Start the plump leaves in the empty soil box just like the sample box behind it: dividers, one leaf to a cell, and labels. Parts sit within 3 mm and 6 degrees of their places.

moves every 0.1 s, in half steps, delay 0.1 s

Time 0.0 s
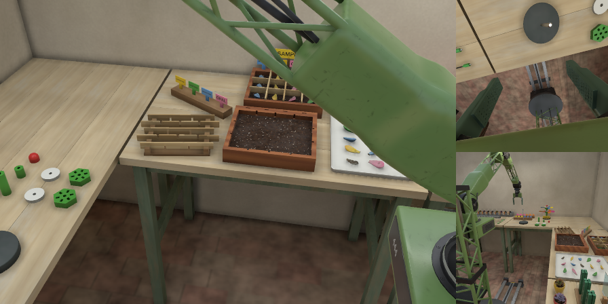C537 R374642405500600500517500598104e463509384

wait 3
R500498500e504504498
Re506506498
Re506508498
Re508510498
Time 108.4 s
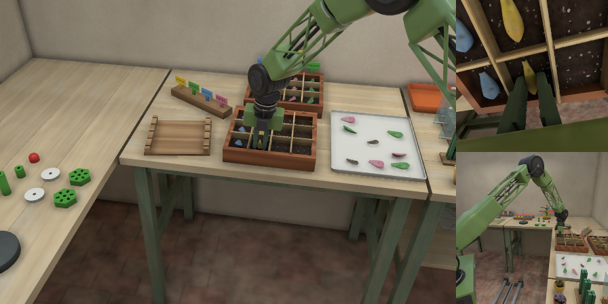C537 R525705517494600501598506484017e581559456

hold
hold
hold
R500500500500500500506
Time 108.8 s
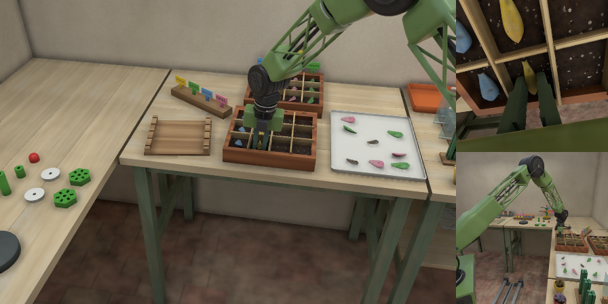C537 R525705517494600501598506484016e580559456

hold
hold
hold
hold
hold
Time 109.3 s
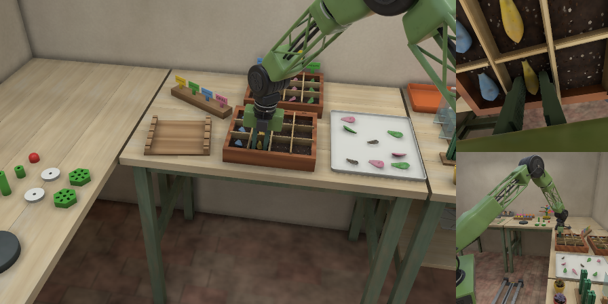C537 R525705517494600501598506484022e580559456

R500480500
R504460502500498500500
R527448514500488498500
R552454531500476496505
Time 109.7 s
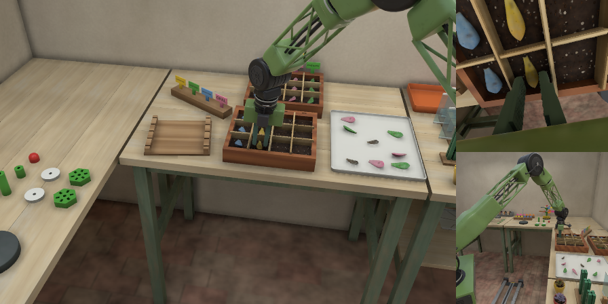C537 R525700518494600501599506485022e582557454

R577470548500464496500
R595490557500456494500
R603502562500454492500
R603500562500454492500
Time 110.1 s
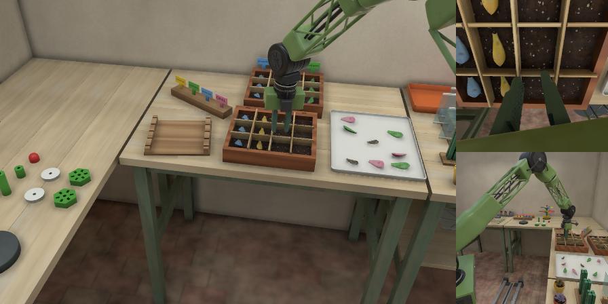C537 R543695528498600500599502513028e592553458

R603500562502452492500
R605502564502452494500
R603500562502452494500
R603500564504452494500
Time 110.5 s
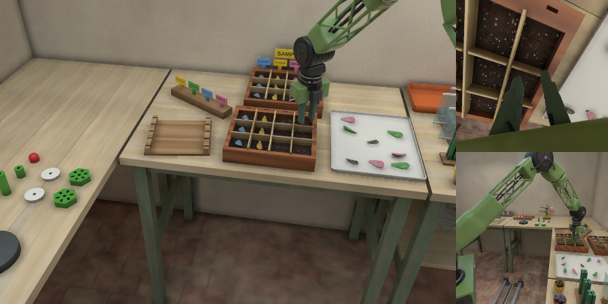C537 R565695542502600501588498547027e603553466

R603502564506452494500
R603500564506454494500
R603500564506454494500
R599502564506454494500
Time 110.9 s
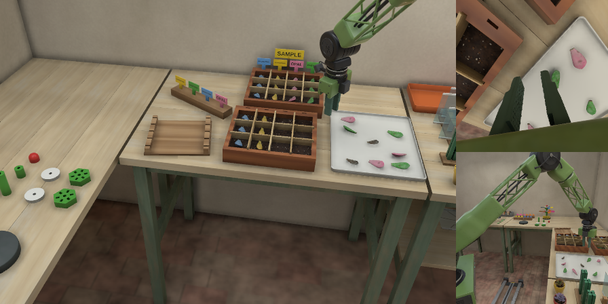C537 R590695557505600507563492577027e619554474

R593518559504456494500
R577534550504462496500
R546544531504478498500
R519540511502492498500
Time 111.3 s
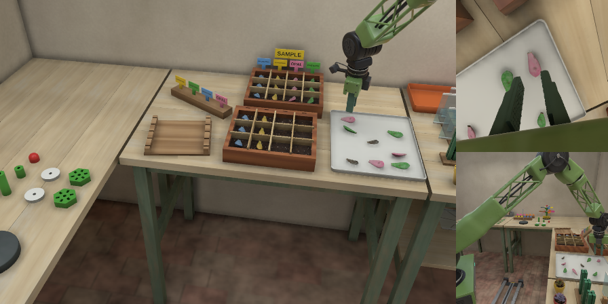C537 R606700567505599510542488590028e627557480

R502528502
R500512502502500500500
hold
R500498498500500500500
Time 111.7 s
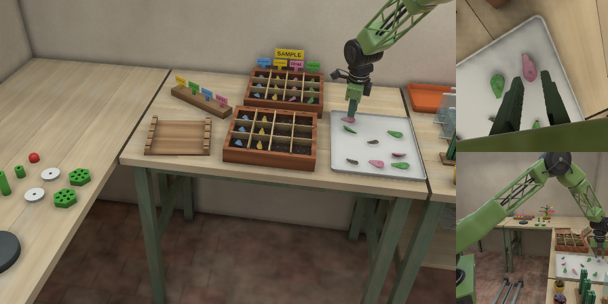C537 R606705568505599512540487591027e628560483

hold
R500502500
R500516502500498500500
R500532502
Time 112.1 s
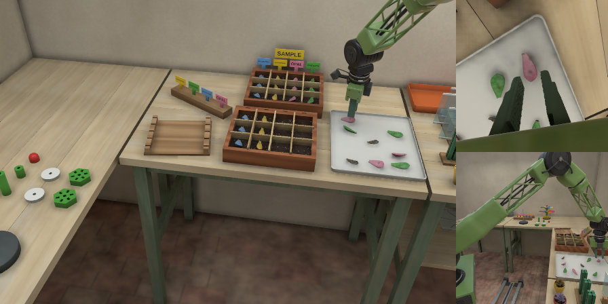C537 R606705568505599512540487591027e628560483

R500538500
R500532498
R500520500
R500508500
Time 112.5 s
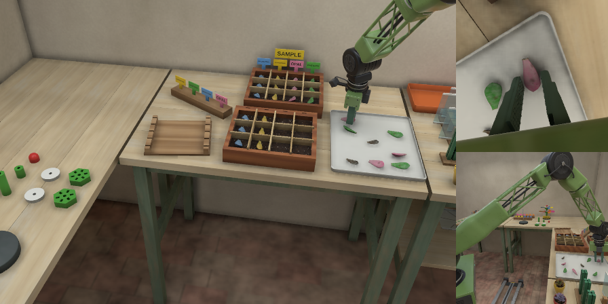C537 R606712568505599511539487591028e627564486

hold
R500502500500500500497
hold
hold
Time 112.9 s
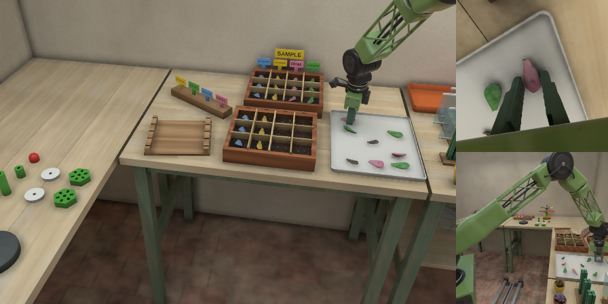C537 R606713568505599511539488591025e627565486

hold
hold
hold
R500502500500500500497
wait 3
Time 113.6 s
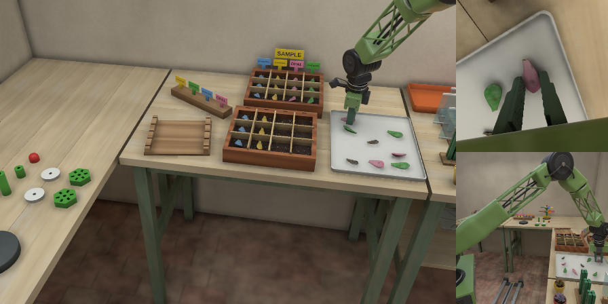C537 R606713568505599511539488591023e627565486

R500490502
R500470502
R494442498500504500500
R482416493500512500500
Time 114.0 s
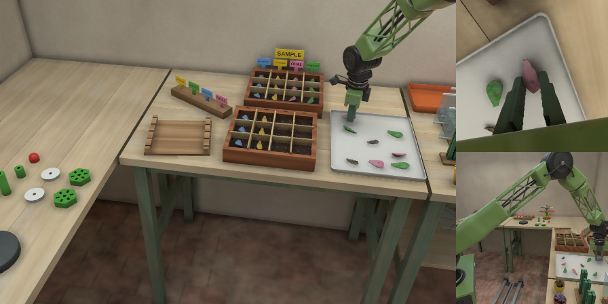C537 R606708568505599511539488591022e627563485

R463422488500524500500
R439454483498540500500
R421488478498550502500
R417498475498554502500
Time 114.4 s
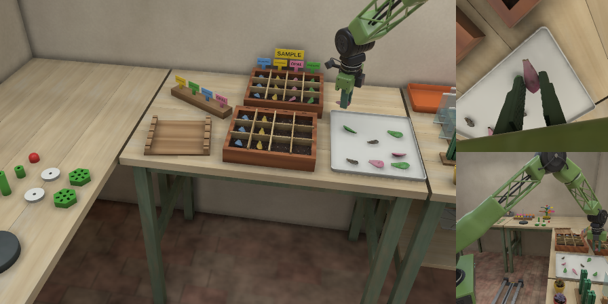C537 R597696565507599509559488580022e624556478

R417498475498554502500
R417502475498554502500
R417502473498554502500
R417498475500552502500
